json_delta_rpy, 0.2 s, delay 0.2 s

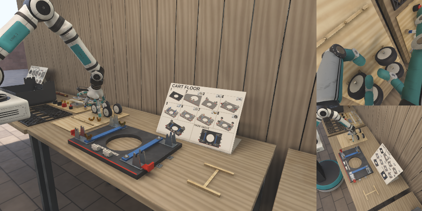R 607 89 101, 15 48 -86, 99 -3 15, 34, tips 0 -25 132, 113 -36 129, 15 20 132, -15 20 133, -110 -35 132. Base. Camera -150 -1007 464, 77 57 -28, 60 -80 1

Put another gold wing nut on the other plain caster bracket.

{"arm": {"position": {"x": -8.7, "y": -26.5, "z": -17.3}, "rotation": {"roll": -10.5, "pitch": 3.2, "yaw": 0.6}, "little": {"little_x": 0.2, "little_y": -0.2, "little_z": 1.2}}}
